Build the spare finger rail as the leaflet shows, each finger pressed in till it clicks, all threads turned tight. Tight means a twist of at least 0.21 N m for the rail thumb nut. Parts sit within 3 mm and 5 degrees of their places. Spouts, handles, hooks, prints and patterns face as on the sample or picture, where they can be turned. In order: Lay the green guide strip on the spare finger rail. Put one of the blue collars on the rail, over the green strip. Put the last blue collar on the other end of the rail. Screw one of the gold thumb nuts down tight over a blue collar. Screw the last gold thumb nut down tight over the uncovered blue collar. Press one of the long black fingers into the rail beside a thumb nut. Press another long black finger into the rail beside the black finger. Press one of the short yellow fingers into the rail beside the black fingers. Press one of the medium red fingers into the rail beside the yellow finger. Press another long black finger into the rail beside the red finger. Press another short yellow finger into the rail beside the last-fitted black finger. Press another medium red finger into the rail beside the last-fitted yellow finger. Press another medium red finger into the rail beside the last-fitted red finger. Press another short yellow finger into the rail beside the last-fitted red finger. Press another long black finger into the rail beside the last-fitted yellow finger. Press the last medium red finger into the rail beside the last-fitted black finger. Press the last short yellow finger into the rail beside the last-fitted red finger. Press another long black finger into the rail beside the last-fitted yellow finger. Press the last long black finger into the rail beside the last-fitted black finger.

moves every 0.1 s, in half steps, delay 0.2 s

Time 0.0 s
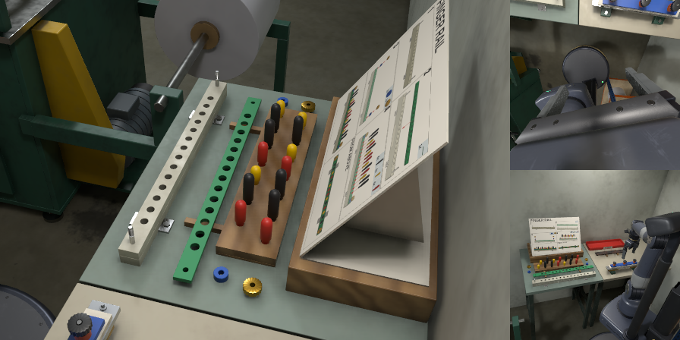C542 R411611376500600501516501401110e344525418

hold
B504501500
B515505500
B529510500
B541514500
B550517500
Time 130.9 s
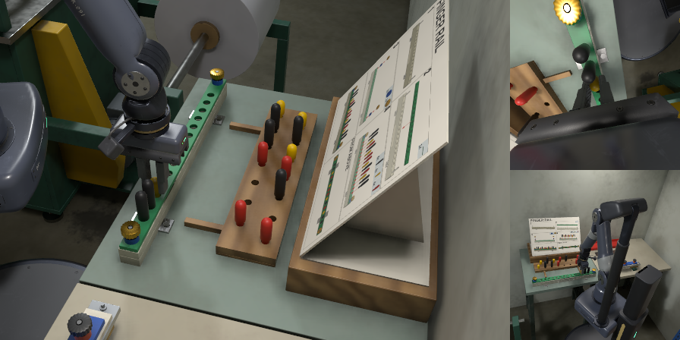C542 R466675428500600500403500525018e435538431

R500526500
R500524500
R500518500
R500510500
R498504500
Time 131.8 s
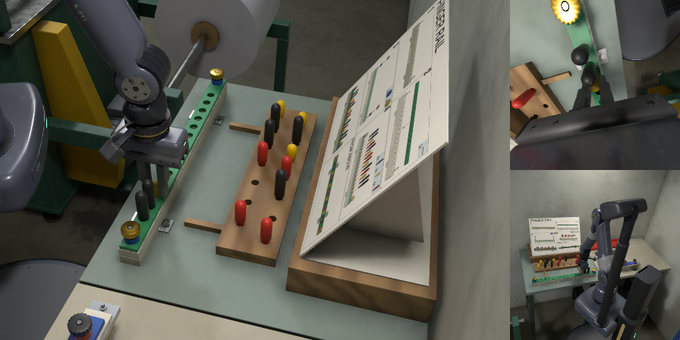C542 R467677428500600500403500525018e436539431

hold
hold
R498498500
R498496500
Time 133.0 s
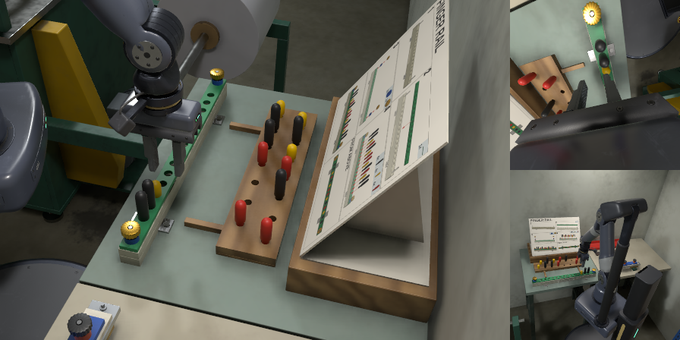C542 R475662424500600500403500525033e425533431

R594514462
R594514462
R590514462
R584512466
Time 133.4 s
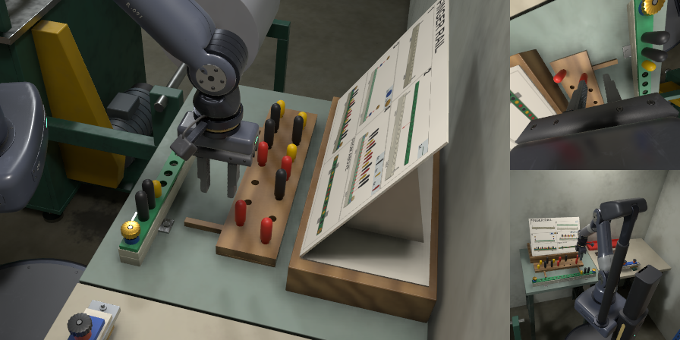C542 R497664415500600500403500525033e439541426

R562516475
R532518486
R511510493
hold
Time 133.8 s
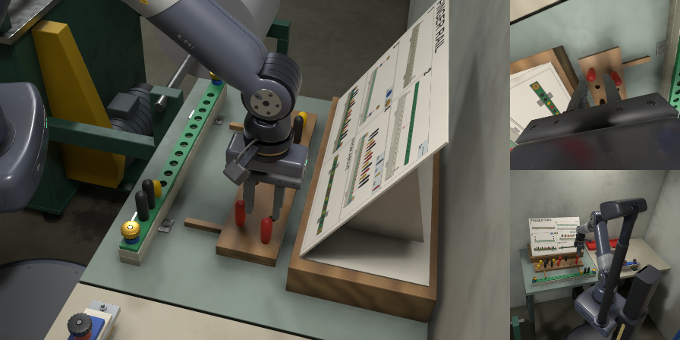C542 R512668408500600500403500525033e451551422

hold
hold
hold
hold
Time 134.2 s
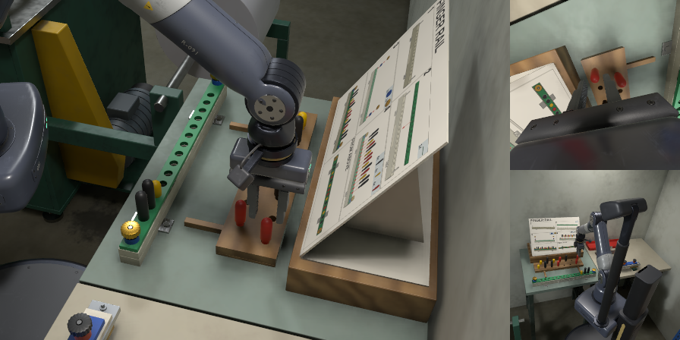C542 R513669408500600500403500525033e452553421

hold
R498498500
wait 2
R498506500
R498516500
R498530500
R500536500
R500532500
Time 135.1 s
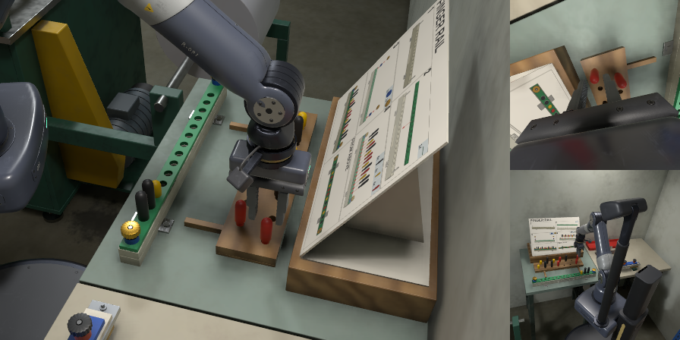C542 R513671408500600500403500525033e453553421

R498522500
R498510500
hold
hold
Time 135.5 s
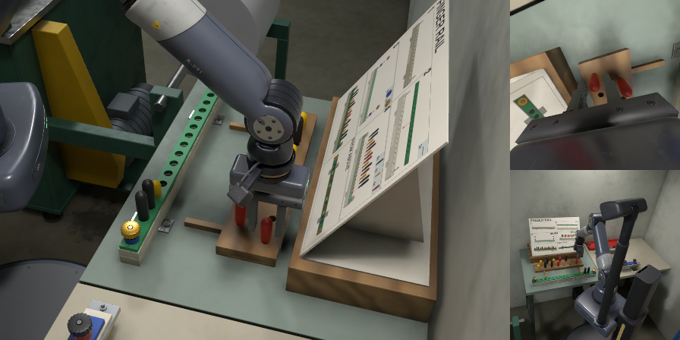C542 R513677408500600500403500525033e456557421

R498498500500500500476
hold
hold
hold
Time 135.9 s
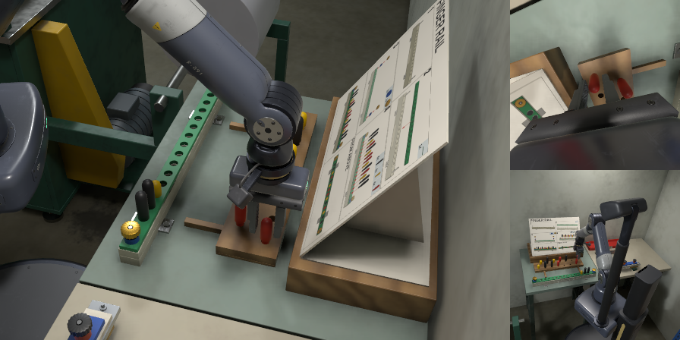C542 R513678408500600500403500525025e456557421

hold
hold
R498492499
R498478499
R496456501
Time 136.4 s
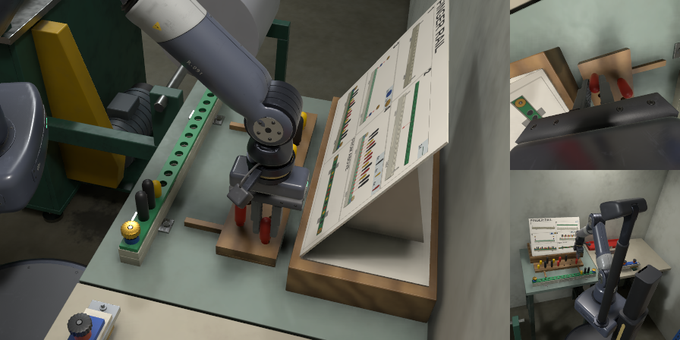C542 R513678408500600500403500525018e456557421

R495430503
R480420511
R458428522
R436450535
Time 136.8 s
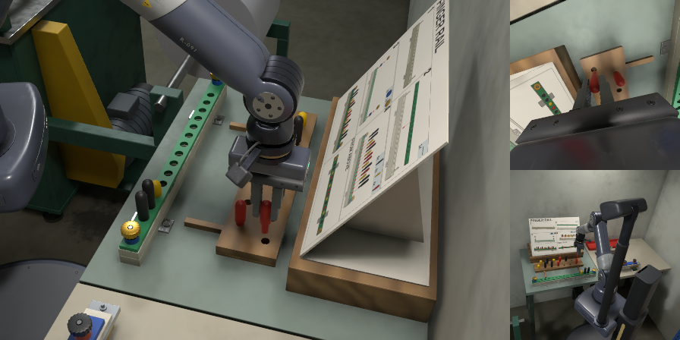C542 R512666409500600500403500525018e451552422

R424480543
R418504544
R416516546
R416520546
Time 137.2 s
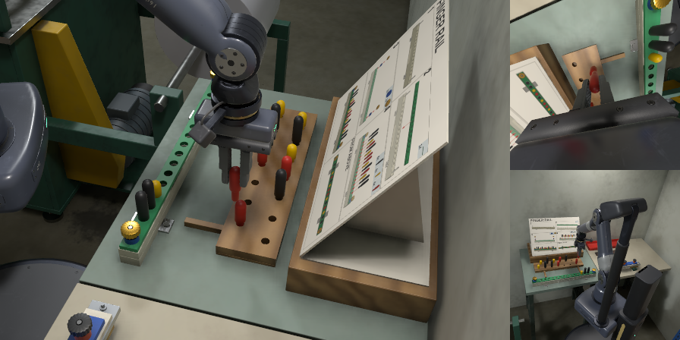C542 R498658417500600500403500525018e439541427

R416520546
R418520546
R422518543
R436518535
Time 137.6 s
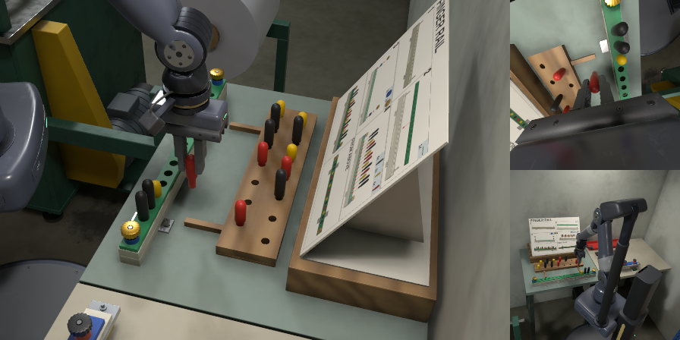C542 R480662428500600500403500525018e431536432

R458516522
R480512511
hold
hold
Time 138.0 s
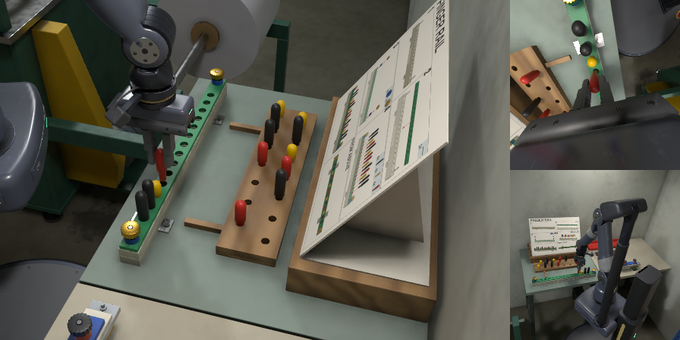C542 R468666434500600500403500525018e427533435

hold
hold
hold
R500500498
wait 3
R500510500
R500520500
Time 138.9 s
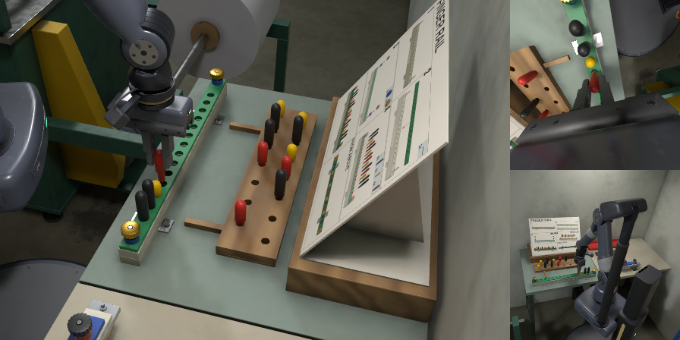C542 R468667435500600500403500525018e427534435

R500526498
R498528499
R500528500
R500530500
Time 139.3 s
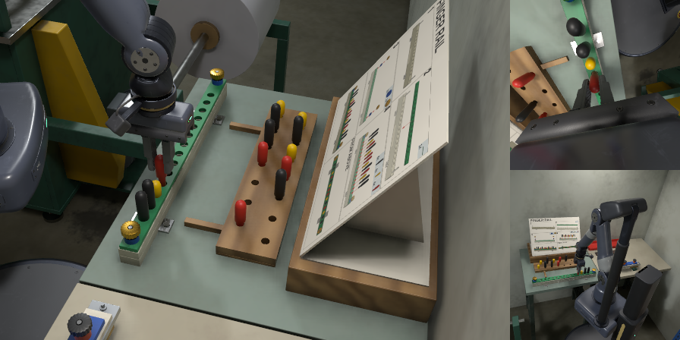C542 R468670435500600500403500525018e431536435

R500532500
R500534500
R500528498
hold
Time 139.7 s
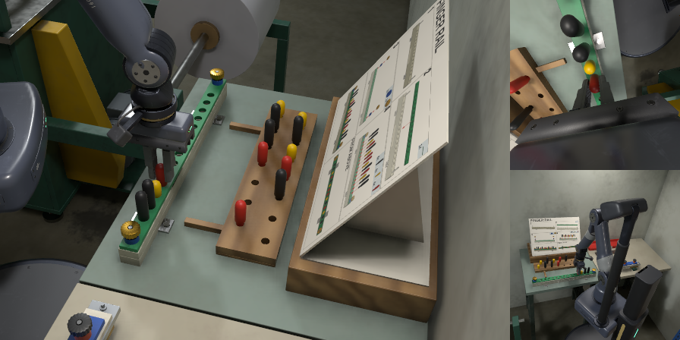C542 R468675435500600500403500525018e436538435

R500520500
R498512500
R498506500
R498498499
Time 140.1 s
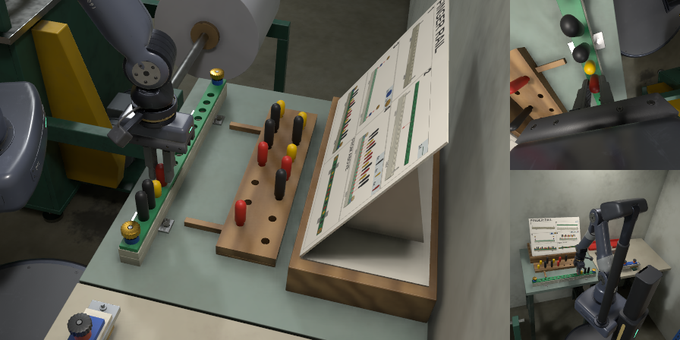C542 R468675435500600500403500525018e436538435

hold
hold
R500498500500500500515
hold
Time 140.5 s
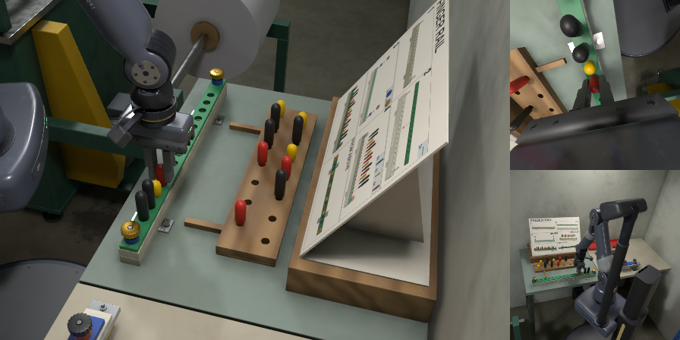C542 R468675435500600500403500525018e435538435

hold
hold
R500496498
R498484499
